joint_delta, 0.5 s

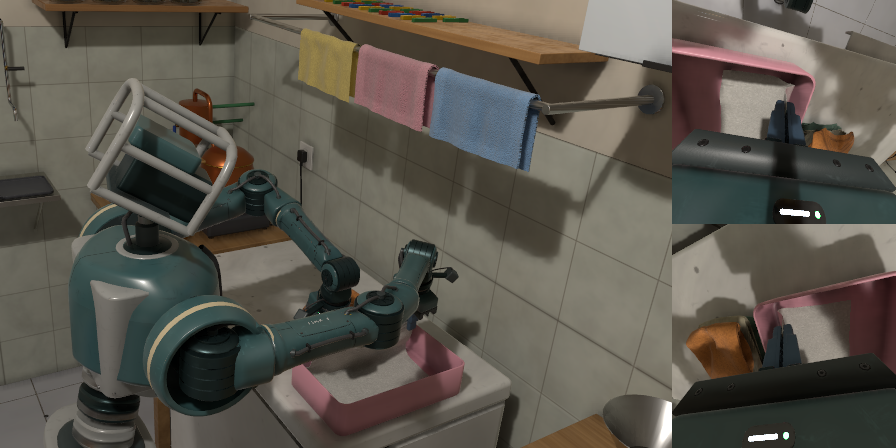R joints 88 2 -89 43 -89 73 41, 635 10 109, 18 22 -96, 1 -97 -22, 2. L joints 102 7 -106 96 101 -89 85, 396 11 105, -1 24 -97, 0 97 24, 2. Torso joints 395. Base. Camera -287 -1049 927, 51 77 -39, 85 -52 8

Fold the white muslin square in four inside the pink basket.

R477520494499499493474501 L470452483457482505510499 B500500500
